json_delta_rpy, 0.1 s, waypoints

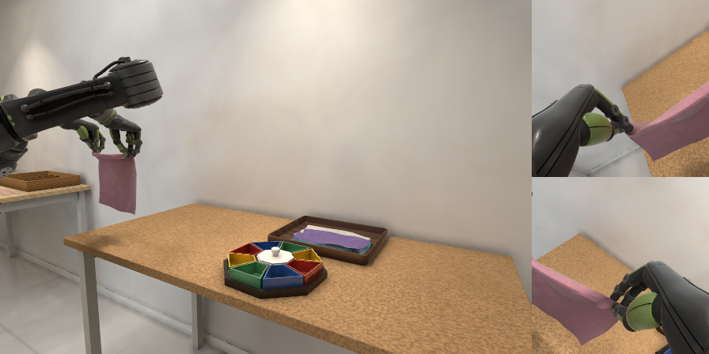R 498 -40 310, 21 8 -98, 98 6 21, 0, tips 15 44 122, 24 57 125, 3 57 124, -10 43 56, -22 42 51. L 498 153 310, 24 -8 -97, -97 0 -24, 0, tips 10 -53 122, 24 -45 124, 6 -66 123, -10 -43 56, -22 -42 51. Base. Camera -138 -962 386, 84 52 -14, 53 -85 1

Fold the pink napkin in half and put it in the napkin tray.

{"right": {"position": {"x": 0.1, "y": -0.4, "z": -0.4}, "thumb": {"thumb_x": 4.3, "thumb_y": 27.8, "thumb_z": -15.0}, "index": {"index_x": -3.7, "index_y": -15.5, "index_z": -6.7}, "middle": {"middle_x": 2.0, "middle_y": -14.4, "middle_z": -8.1}, "ring": {"ring_x": -0.1, "ring_y": -0.1, "ring_z": 0.1}, "little": {"little_x": 0.3, "little_y": 0.0, "little_z": 0.0}}, "left": {"position": {"x": 0.4, "y": 0.1, "z": -1.0}, "rotation": {"roll": 0.1, "pitch": 0.2, "yaw": 0.0}, "thumb": {"thumb_x": 9.8, "thumb_y": -30.7, "thumb_z": -16.8}, "index": {"index_x": -6.6, "index_y": 14.5, "index_z": -8.0}, "middle": {"middle_x": -0.6, "middle_y": 12.3, "middle_z": -3.6}, "ring": {"ring_x": -0.1, "ring_y": -0.3, "ring_z": -0.2}, "little": {"little_x": 0.7, "little_y": 0.8, "little_z": 0.3}}, "base": {"forward": -0.4, "left": 0.8, "turn_left": 0.0}}
